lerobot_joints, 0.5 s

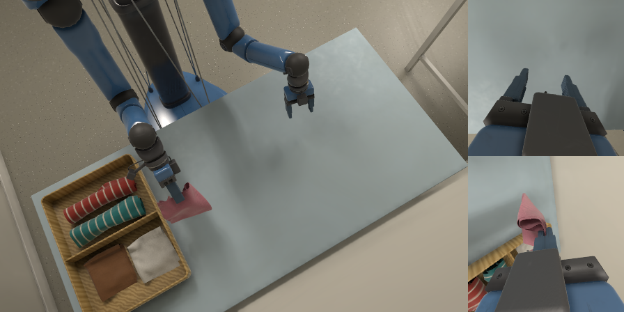R joints -4 17 117 -3 -86 -87, 640 -185 245, 74 0 -67, 67 0 74, 4. L joints 18 11 109 6 -103 -31, 529 341 104, 31 0 -95, -24 -97 -8, 70. Torso joints 672. Base. Camera 938 -102 1318, -29 11 -95, 48 88 -4
{"right_j1.pos": -4.3, "right_j2.pos": 17.1, "right_j3.pos": 117.1, "right_j4.pos": -3.0, "right_j5.pos": -86.4, "right_j6.pos": -86.9, "right_grip.pos": 4, "left_j1.pos": 18.2, "left_j2.pos": 11.4, "left_j3.pos": 109.1, "left_j4.pos": 5.7, "left_j5.pos": -103.3, "left_j6.pos": -30.7, "left_grip.pos": 74, "t1.pos": 671.5, "forward.pos": 0.0, "left.pos": 0.0, "turn_left.pos": 0.0}

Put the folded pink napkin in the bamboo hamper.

{"right_j1.pos": 4.5, "right_j2.pos": 24.3, "right_j3.pos": 109.0, "right_j4.pos": 3.4, "right_j5.pos": -86.7, "right_j6.pos": -93.6, "right_grip.pos": 6, "left_j1.pos": 18.2, "left_j2.pos": 11.4, "left_j3.pos": 109.1, "left_j4.pos": 5.7, "left_j5.pos": -103.3, "left_j6.pos": -30.7, "left_grip.pos": 74, "t1.pos": 671.5, "forward.pos": -0.1, "left.pos": 0.0, "turn_left.pos": 0.0}
